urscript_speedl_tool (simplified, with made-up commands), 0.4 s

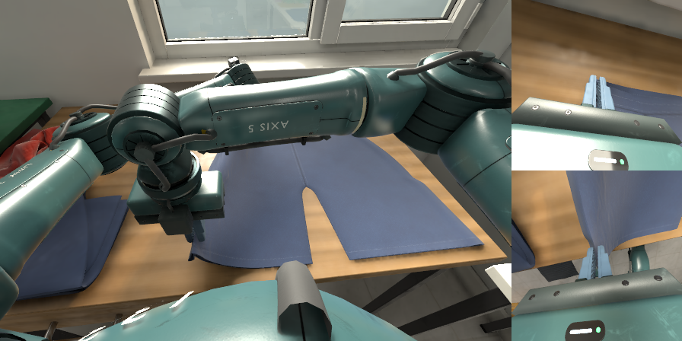R -98 331 178, 1 100 0, 100 -1 9, 6. L -37 367 617, -4 73 68, 100 0 6, 5. Base. Head 9 46. Camera 1192, 0 72 70, 100 0 0

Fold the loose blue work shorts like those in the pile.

right: speedl(in_tool([0.003, 0.102, -0.136, 0.00, 0.00, 0.00]), a=5)
right: rq_move(241)
left: speedl(in_tool([0.053, 0.058, -0.054, -0.02, -0.01, 0.02]), a=5)
left: rq_move(255)
set_base([0.000, 0.000, 0.000])
set_head([0.00, 0.00])
